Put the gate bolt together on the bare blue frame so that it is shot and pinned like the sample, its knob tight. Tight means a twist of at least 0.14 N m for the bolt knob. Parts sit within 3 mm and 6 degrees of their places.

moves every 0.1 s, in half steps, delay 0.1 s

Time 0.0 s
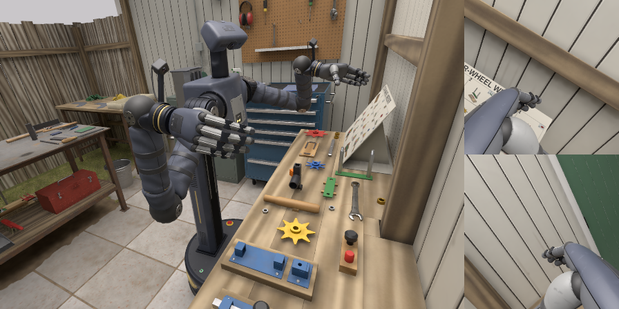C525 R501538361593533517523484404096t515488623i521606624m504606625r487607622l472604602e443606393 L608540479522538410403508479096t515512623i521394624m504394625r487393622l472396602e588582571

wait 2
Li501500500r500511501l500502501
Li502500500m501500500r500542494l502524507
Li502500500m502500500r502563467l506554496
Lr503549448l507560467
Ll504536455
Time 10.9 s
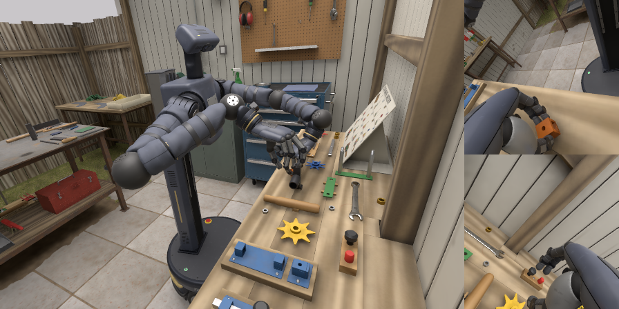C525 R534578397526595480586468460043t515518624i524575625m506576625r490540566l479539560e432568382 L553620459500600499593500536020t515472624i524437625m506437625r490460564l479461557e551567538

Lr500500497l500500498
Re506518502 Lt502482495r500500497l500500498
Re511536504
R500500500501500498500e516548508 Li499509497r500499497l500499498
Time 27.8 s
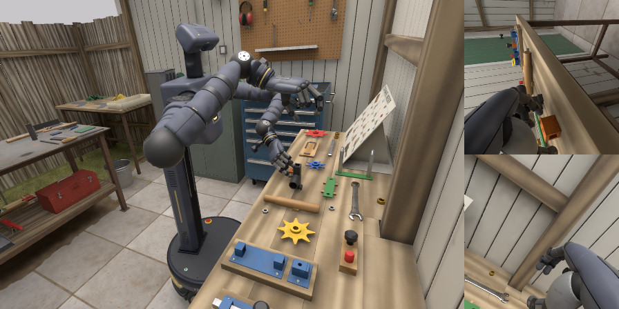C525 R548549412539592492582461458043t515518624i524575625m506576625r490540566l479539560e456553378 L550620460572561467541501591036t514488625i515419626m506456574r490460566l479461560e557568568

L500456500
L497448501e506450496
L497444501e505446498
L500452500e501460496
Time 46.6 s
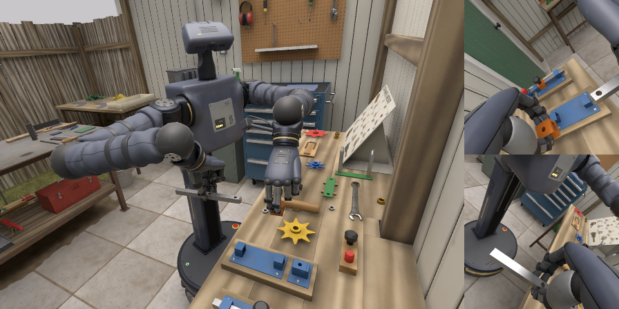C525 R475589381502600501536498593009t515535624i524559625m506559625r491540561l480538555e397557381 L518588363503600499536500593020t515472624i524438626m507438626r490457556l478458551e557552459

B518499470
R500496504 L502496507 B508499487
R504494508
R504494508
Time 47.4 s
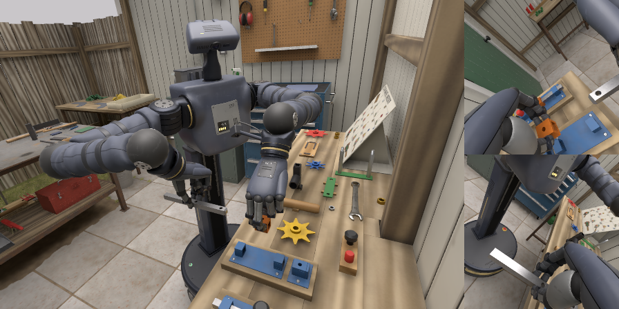C525 R469589374502600501545498589009t515535624i524559625m506559625r491540561l480538555e391558382 L510588353503600498545500589020t516472624i524438625m506438626r490457556l478458551e558552444

hold
R501504503 L501510503 B500500500
R500516500 L501526503e506506502
R500532500 L502548501e511504504
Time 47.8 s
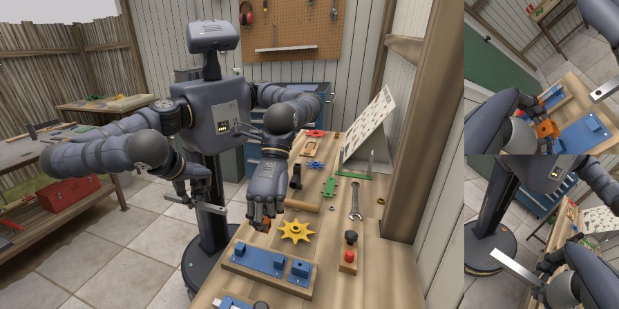C525 R469589374502600501545498589009t515535624i524559625m506559625r491540561l480538555e391558382 L510589353503600498545500589020t516472624i524438625m506438626r490457556l478458551e558553444

R502546501500498500500 L504564501e511510506
R502564501 L503574503e506524502
R502576501 L503572503
R500570500 L502554501
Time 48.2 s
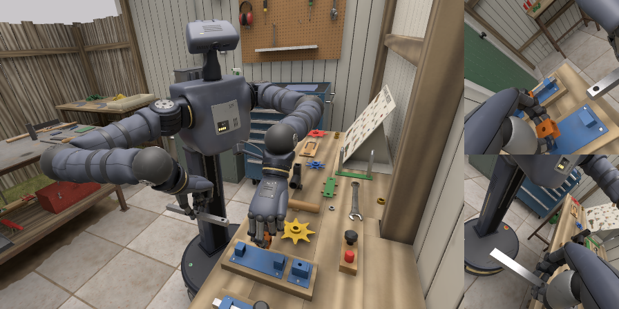C525 R469599374502600501544498590009t515535624i524559625m506559625r491540561l480538555e390560383 L510602353503600498545500589020t516472624i524438625m506438626r490457556l478458551e560556445

R500558500 L500534500
R499538502 L499516502
R499522502500498500500
R501510503
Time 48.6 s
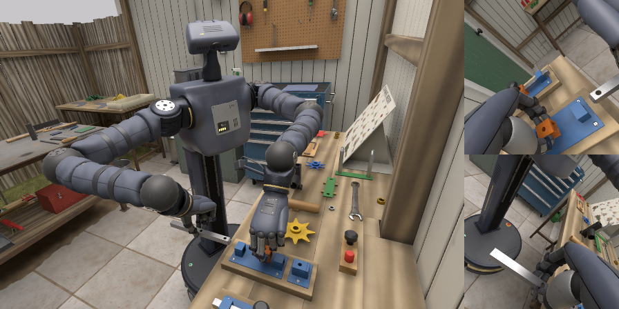C525 R469613374502600501544498590009t515535624i524559625m506559625r491540561l480538555e390562383 L510611353503600498545500589020t516472624i524438625m506438626r490457556l478458551e560561445

hold
hold
hold
hold
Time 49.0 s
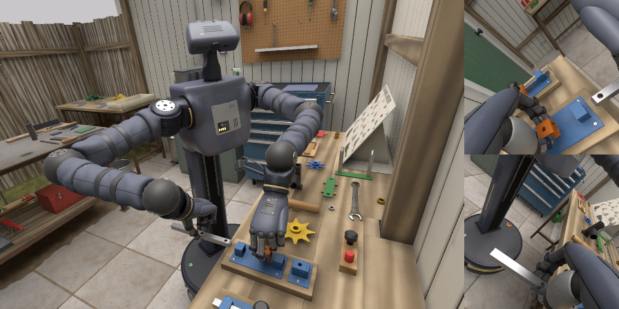C525 R469614374502600502543498590009t515535624i524559625m506559625r491540561l480538555e391563383 L510611353503600498545500589020t516472624i524438625m506438626r490457556l478458551e560561445

hold
R500496500
L499496502
R499496502
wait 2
R503500499 L504502500
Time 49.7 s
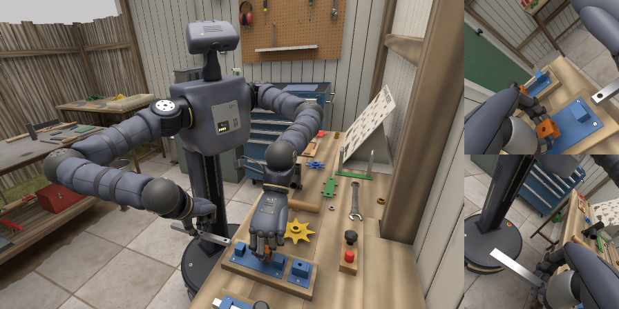C525 R469614374502600501543498590009t515535624i524559625m506559625r491540561l480538555e390563383 L510611353503600498545500589020t516472624i524438625m506438626r490457556l478458551e560561445

R505502498 L505504498501500503500
R508504496500502500500 L508508496
R511506493 L508510496
R515504493 L508510496499500502500
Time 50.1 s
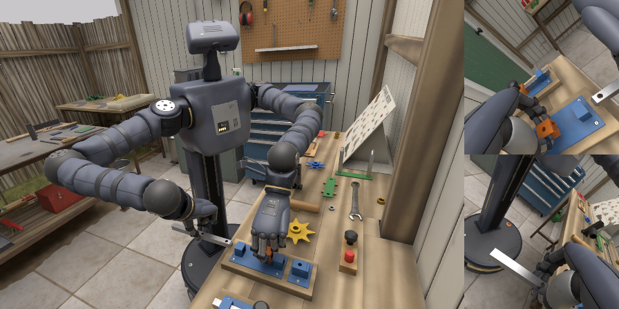C525 R470615374502600502544498590009t515535624i524559625m506559625r491540561l480538555e391563383 L511612353501600499545500589020t516472624i524438625m506438626r490457556l478458551e560562445

R518500492 L507508498
R523498489
R528498487 L502502501
R533496485
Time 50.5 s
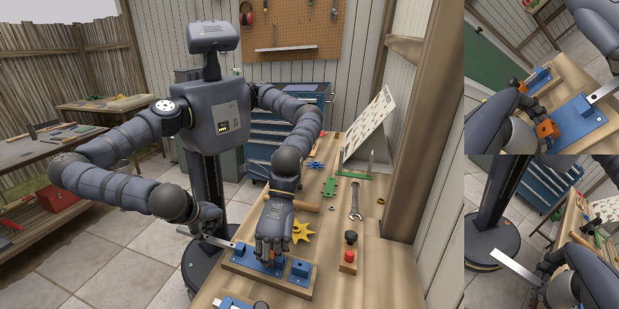C525 R474616371502600502544498590009t515535624i524559625m506559625r491540561l480538555e395565380 L513614352501600499545501589020t516472624i524438625m506438626r490457556l478458551e560563445

R539496481
R544498480e542504479
R541498481
R535498485
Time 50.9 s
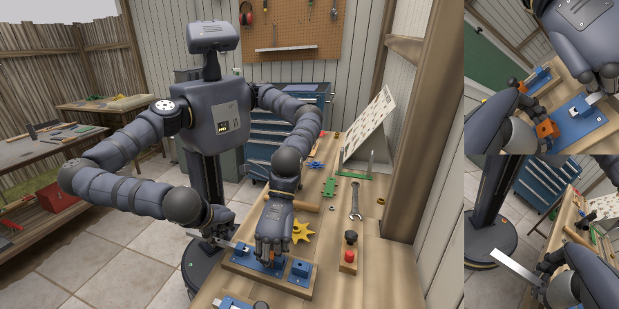C525 R482616368502600502544497590009t515535624i524559625m506559625r491540561l480538555e403567376 L513614352501600499545501589020t516472624i524438625m506438626r490457556l478458551e560563445

R528498489
R521496491
R514496492
R510498495
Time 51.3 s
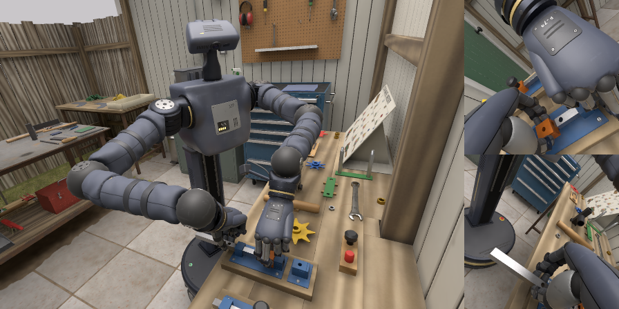C525 R488616365502600502544498590009t516535624i524559625m506559625r491540561l480538555e410568374 L513614352501600499545501589020t516472624i524438625m506438626r490457556l478458551e560563445

hold
R502498501
hold
hold
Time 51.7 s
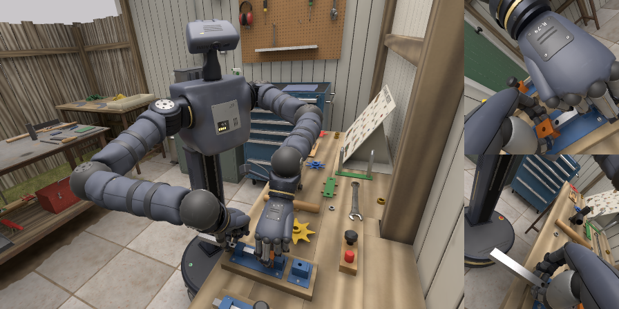C525 R490616364502600502544498590009t515535624i524559625m506559625r491540561l480538555e411569373 L513614352501600499545501589020t516472624i524438625m506438626r490457556l478458551e560563445

Rt501509497i499496498m500496498
R500498500t499500500i500499500m500499500
Rt500498500i500501500m500501500
Rt500498500i500503500m500503500
Rt500497500i500504500m500504500 Lt503481494i498510497
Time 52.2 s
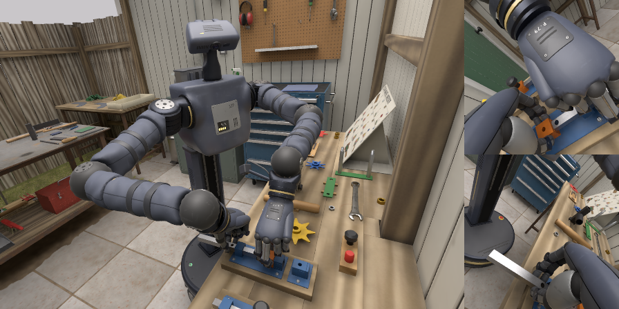C525 R490616364502600501544498590013t515532625i524560625m506560626r491540561l480538555e411568373 L513614352501600499545501589020t516472624i524438625m506438626r490457556l478458551e560563445

Rt500495500i500506500m500506500r500500501l500500501
Rr500500502l500500502
Rr500501503
Rr499501503l500500502
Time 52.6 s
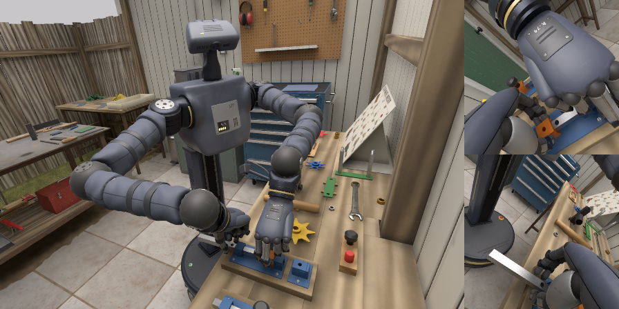C525 R490615364502600501544498590023t515528625i524566625m506566626r491540563l479538556e411568373 L513614352501600499545501589020t517472624i523437626m506438625r490457556l478458551e560563445

Rr499500502
R492500505499500497500r500500502l500500501
R477500511496500494500l500501501 Lt500481494m500509496
R454500521492500488500r500500501 L500498500502500501500
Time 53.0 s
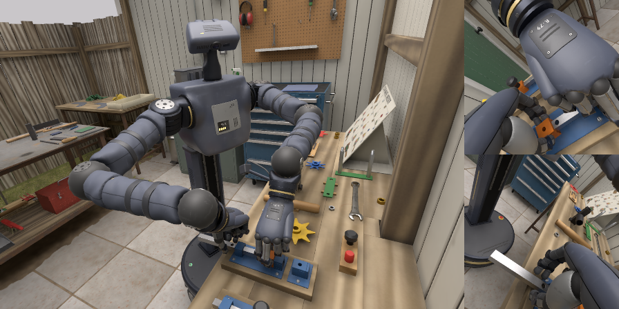C525 R488616364503600501544498590024t515527625i524566625m506566626r490540565l479538558e410568374 L513614352501600499545501589020t517472624i523437626m506438625r490457556l478458551e560563445

R430502532488500481500l500501501
R416504541488500476500
R413502544486500474500
R419502538486500474500
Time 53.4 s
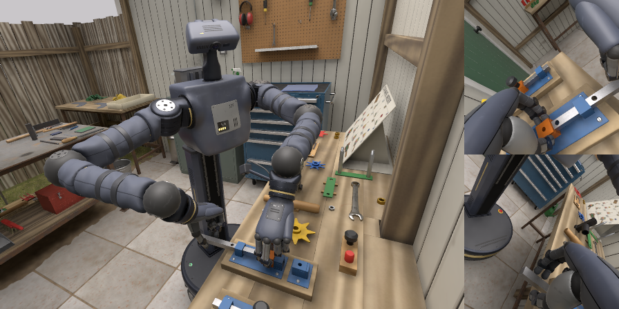C525 R474616371518598492544499590024t515527625i524566625m506566626r490540566l479539559e391564383 L513614352500600500545500589020t516473624i523438626m507438625r490457556l478458551e559563445

R426504526488500476500
R446504508492500482500
R475504486497500490500
R503504475500500496500
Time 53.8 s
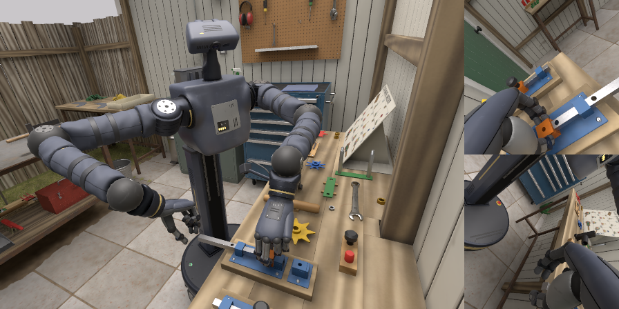C525 R461617375533593484544500590024t515527625i524566625m506566626r490540566l479539559e374551398 L513613352500600499545500589020t517473624i523438626m507438625r490457556l478458551e559563445

R519502477
R526498482
R530496483
R533498485
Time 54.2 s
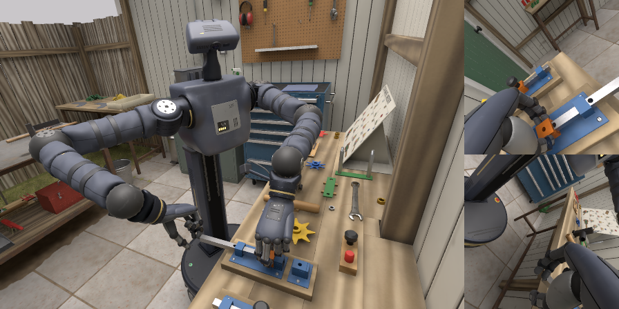C525 R465617370534593484544499590024t515527625i524566625m506566625r490540566l479539559e376554396 L513614352500600499545500589020t516473624i523438626m507438625r490457556l478458551e559563445

R534500483m500501500
R537500480
R542498479
R546498481
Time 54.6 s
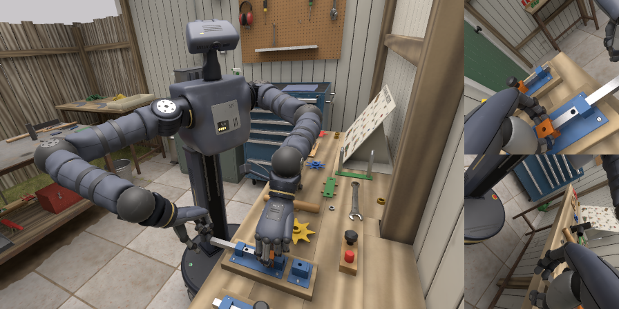C525 R472617366534593484544499590025t515527625i524566625m506567625r490540566l479539559e381558390 L513614352500600499545500589020t516473624i523438626m507438625r490457556l478458551e559563445

R546500479
R539500481e536514473
R532500484
R524498488
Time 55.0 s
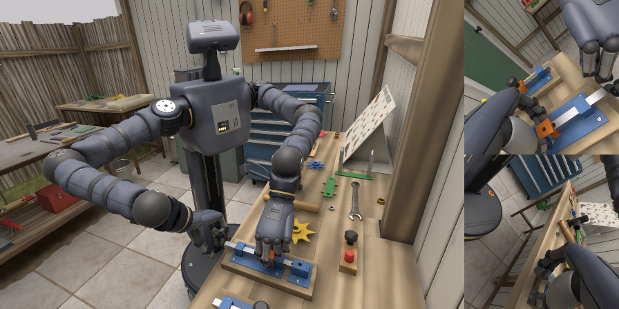C525 R481617362534593484544499590025t515527625i524566625m506567625r490540566l479539559e389563384 L513614352500600499545500589020t516473624i523438626m507438625r490457556l478458551e559563445

R515500493
R508500496
hold
hold
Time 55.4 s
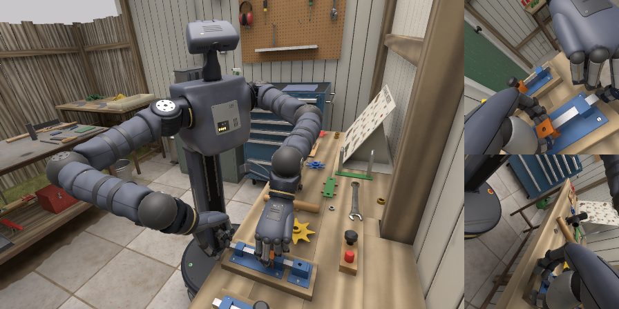C525 R484617360534593484544499590025t515527625i524566625m506567625r490540566l479539559e392565382 L513614352500600499545500589020t516473624i523438626m507438625r490457556l478458551e559563445

hold
Rt500492500i500508500m500508500 Lt500490498i500505499m500505499
R502500501500502500500t500483500i500517500m500519499 L500500500500502500500t499500500i500501500m500501500
Rm499522499 Lt500501500i500499500m500499500
Rm499518499 L500500500502502501500t500502500i499497500m500497500
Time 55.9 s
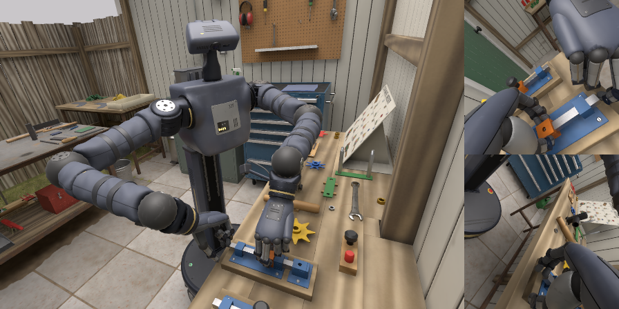C525 R484617360534593484544499590041t515519625i524575625m507575625r490540566l479539559e392565382 L513614352500600499545500589021t516474625i524437626m507437626r490457556l478458551e559563445

R502500501500502500500m500504500 Lt500503500i500496500m500496500
R499498502m500496501 L500498500500502500500t500507499i500491499m500491499r500501502l500501501
R495494502500500500500m500494501 L500488500498500499500t500510499i500488499m500487499r500502504l501502505
R492488504500496500500m500496501 L501472503498496499500t499506500i500490500r500501503l500501503
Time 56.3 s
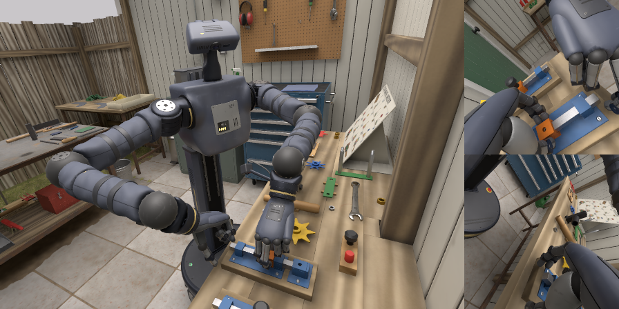C525 R484617360534593484545499589061t515510625i524583625m506588625r490540566l479539559e392564382 L513614352500600500546500589031t516478624i524432626m507432626r490457557l478458551e559563445

R493470506 L504448506498496499500r500501506l501501505
R496450505499500502500 L509428510494496500500
R503428503500506504500 L518414522487496500500r500501505l501501504e548452520
R518414504500508506500e501490496 L528408534482494497500r500500502e568448536
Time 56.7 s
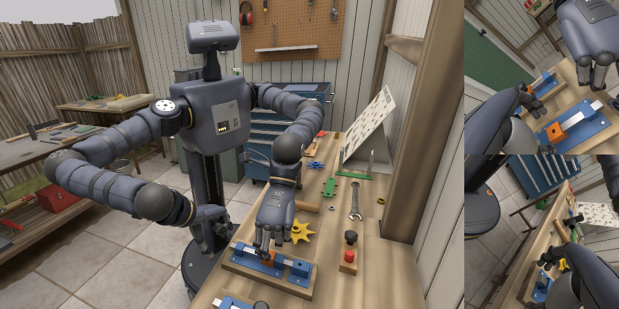C525 R483610361534593484544499590059t515510625i524583625m506584626r490540566l479539559e391563383 L513604353501600497544502590047t515484624i524422626m507422625r490459563l479460557e562558446

R541414505497512507500e532488478 L542418552475494497500r500500502e587458558
R563426504495516509500 L554434567470494500500e599474573
R584446504493518506500 L564450575470492501500e601490589
R599466505493516502500 L567460583470492501500e594500597
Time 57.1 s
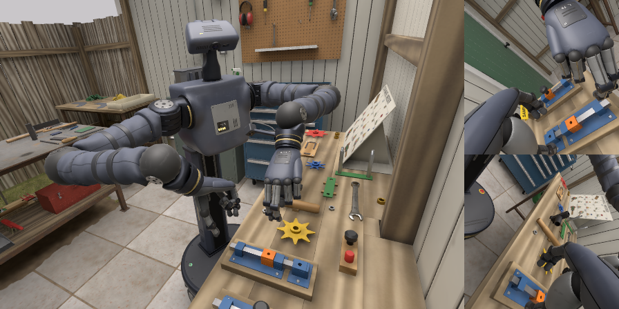C525 R490593362527594479552504585059t515510625i524583625m506584626r490540566l479539559e397560379 L522586362503598479540518590047t515484624i524422626m507422625r490460566l479461559e580549457

R606484503495516496500 L568468585474494501500
R610494503498516493500 L568472585480494501500
R610500503504514491500 L567472583487492500500
R611500501507514492500 L570472582494492498500
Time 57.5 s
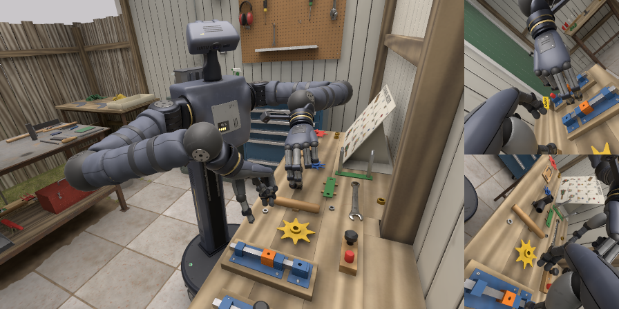C525 R513588362526593473562505578059t515510625i524583625m506584626r490540566l479539559e414561371 L536578380504592460535536587047t515484624i524422626m507422625r490460566l479461559e598551479

R611500501510514495500 L570472582500492496500e538482598
R611502499515516499500 L570470582504492495500e531474599
R611504499521516508500 L570470582506492496500e523478598
R611510499524516515500 L571470580506492496500e515482597
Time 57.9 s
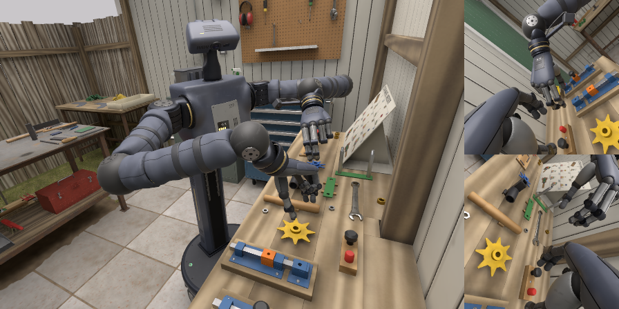C525 R537588363525594478570497571059t515510625i524583625m506584626r490540566l479539559e435562368 L551571398509590458530538588047t515484624i524422626m507422625r490460566l479461559e606548500

R606524497526514522500 L571470580508492495500e508480597
R595540497524514526500 L571468580511490493500
R574552498518512522500 L568468581511490493500
R549556499511510515500 L566468580511490493500
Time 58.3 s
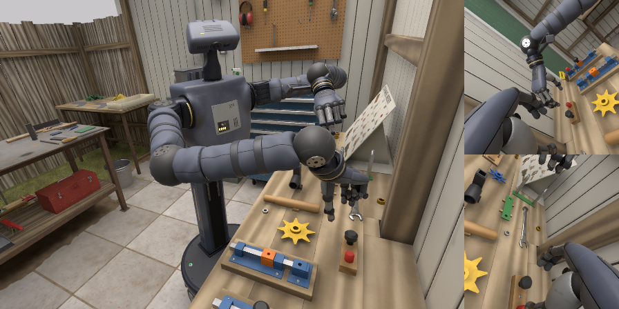C525 R559593363508600495578497562059t515510625i524583625m506584626r490540566l479539559e464560372 L567565415515592464526532591047t515484624i524422626m507422625r490460566l479461559e608544522

R527548497505506508500 L567468578512490492500
R510534497 L567468578512490492500
R501518498 L567468578507490494500
L567470578504492495500
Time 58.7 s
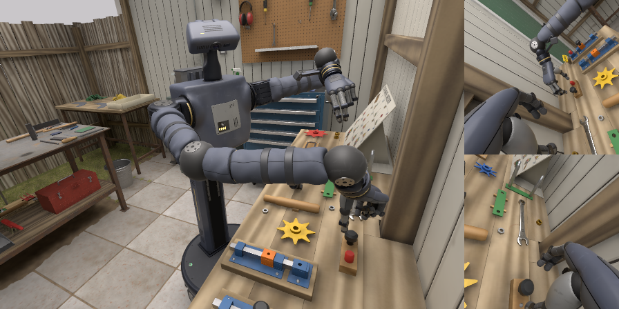C525 R566603363500600500581500558059t515510625i524583625m506584626r490540566l479539559e476562377 L582558433522593472520524595047t515484624i524422626m507422625r490460566l479461559e606544539

L563472573500494494500
L553478563500494496500
L537484544499494497500
L522490526
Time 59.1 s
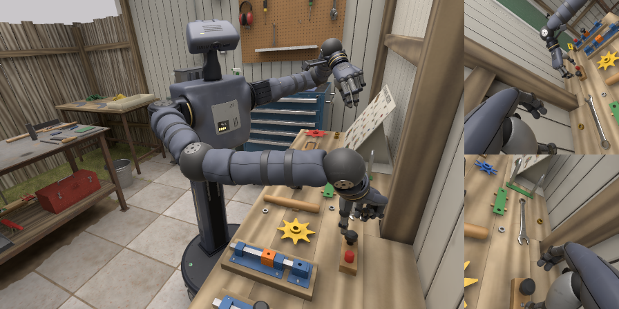C525 R566604363500600500581500558059t515510625i524583625m506584626r490540566l479539559e476563377 L595552449527593474516523596047t515484624i524422626m507422625r490460566l479461559e601547555

L509496510
L501498503500500500500
L500500500
hold
hold
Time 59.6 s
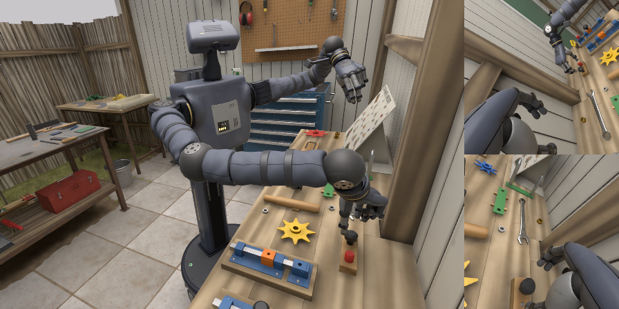C525 R566604363501600500581500558059t515510625i524583625m506584626r490540566l479539559e476563377 L598551453528592474515523596047t515484624i524422626m507422625r490460566l479461559e599548558

hold
hold
R501500498 L499500497
hold
R500500500
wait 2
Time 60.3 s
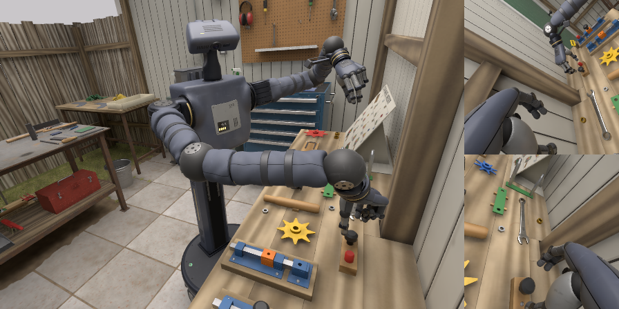C525 R566604363501600500581500558059t515510625i524583625m506584626r490540566l479539559e476563377 L598551452528592474515523596047t515484624i524422626m507422625r490460566l479461559e599548558

R499506502t500505500i500495500m500495500
R499512502
R499520502502500501500i500495500m500495500
R501526503t500504500i500495500m500495500
R501530503t500504500i500495500m500495500e497512503
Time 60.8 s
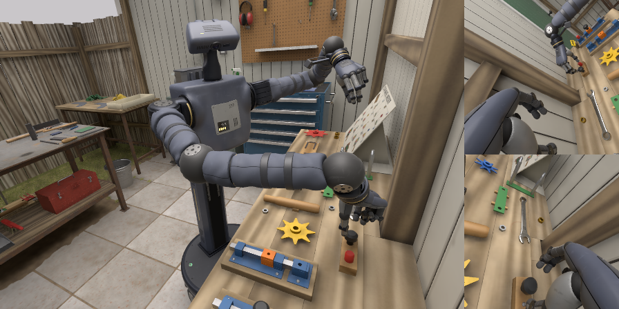C525 R566606363500600500581500558050t515514625i524578625m506579626r490540566l479539559e476564377 L598551452528592474515523596047t515484624i524422626m507422625r490460566l479461559e599548558

R499530502t500504500i500495500m500494500e496508500
R498522499t500504500i500495500m500494500
R500514500t500504500i500495500m500494500
Rt500505500i500495500m500494500
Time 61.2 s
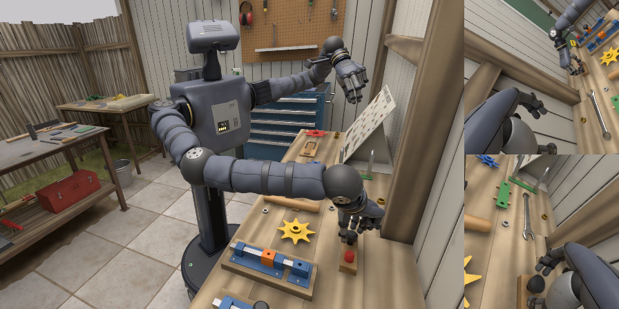C525 R566612363500600500581500558038t515519625i524572625m506572626r490540566l479539559e476566377 L598551452528592474515523596047t515484624i524422626m507422625r490460566l479461559e599548558

Rt500505500i500495500m500494500
Rt500505500i500495500m500494500
Rt500505500i500495500m500494500
Rt500500499i500495500m500499499
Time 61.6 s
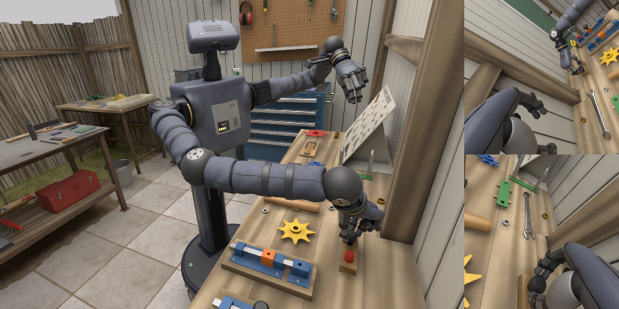C525 R566613364500600500581500558026t515524625i524565625m506565626r490540566l479539559e476567377 L598551452528592474515523596047t515484624i524422626m507422625r490460566l479461559e599548558

Rt500503499i499499500m500498499
Rt500509498i499498499m500495498r500500499
Rt501515497i499496498m500493497r500500497l500500497
Rt500513498m500493498l501500497
